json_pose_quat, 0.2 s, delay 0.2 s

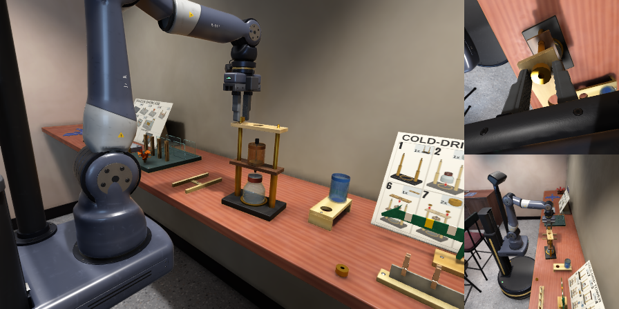R 430 -57 269, 0 0 -100, 100 -4 0, 29. Base. Camera -145 -534 360, 72 64 -27, 67 -74 4
{"arm": {"position": [0.430, -0.057, 0.269], "rotation": [0.001, -0.720, -0.694, 0.000], "gripper": 0.029}, "base": [0.000, 0.000, 0.000]}

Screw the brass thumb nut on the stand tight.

{"arm": {"position": [0.429, -0.057, 0.269], "rotation": [0.000, -0.344, -0.939, 0.001]}}
